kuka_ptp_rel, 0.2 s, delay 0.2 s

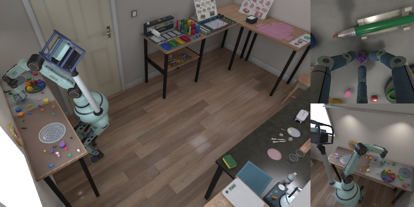R joints 39 21 96 9 55 90, 384 -310 30, 0 0 -100, -69 -73 0, 28, tips 0 -22 147, 19 11 147, -19 11 147. Torso joints 152. Base. Camera 248 1534 1411, -42 -56 -71, -80 60 1

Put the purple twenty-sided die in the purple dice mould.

PTP_REL {A1 0.01, A2 0.06, A3 -0.07, A4 0.00, A5 0.01, A6 -0.01}
GRIP(2.1)
SET_thumb({thumb_x 0.0, thumb_y 3.9, thumb_z 0.0})
SET_index({index_x -2.9, index_y -1.6, index_z 0.1})
SET_middle({middle_x 2.9, middle_y -1.6, middle_z 0.1})
